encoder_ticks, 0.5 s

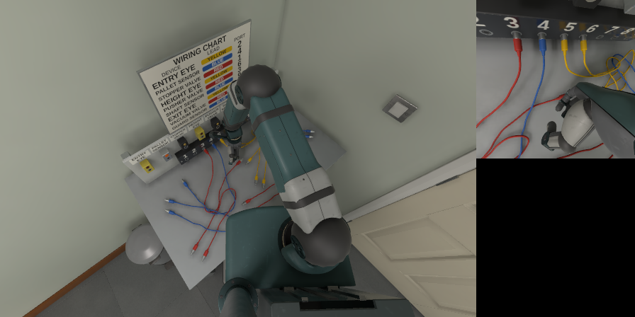R joints -22 62 95 36 35, 437 187 79, -74 7 -67, 64 -23 -73, 15, tips 17 26 107, 17 68 108, 7 43 74. Torso joints 859. Camera 5 171 941, 47 -1 -88, -2 -100 0
1796,2758,3125,2457,2441,15,17,26,107,17,68,108,7,43,74,859

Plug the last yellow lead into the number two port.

1840,2753,3162,2532,2906,15,17,26,107,17,68,108,7,43,74,859
